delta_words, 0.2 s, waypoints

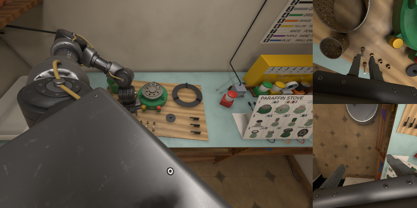R 423 336 -25, 0 100 0, -31 0 95, 110. L -143 674 385, 0 100 1, 96 0 29, 22. Base. Head 43 56. Camera 780, 0 82 57, 100 0 0

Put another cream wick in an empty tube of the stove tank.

R right 1 away 1 L left 5 down 13 near 6 tipaway 0 B500500500
